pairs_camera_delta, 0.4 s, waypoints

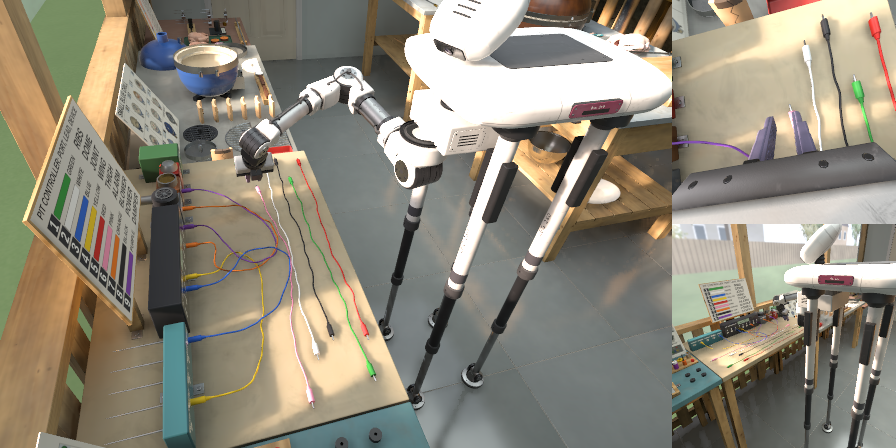R -264 -148 1366, -19 32 93, 95 -17 26, 23. Base. Camera 882, 5 -74 -67

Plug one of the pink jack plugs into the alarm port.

position x=+12 y=+23 z=+28 rotation rx=-0.3 ry=-3.6 rz=-3.3 | base forward=+0 left=+0 turn_left=+0.0
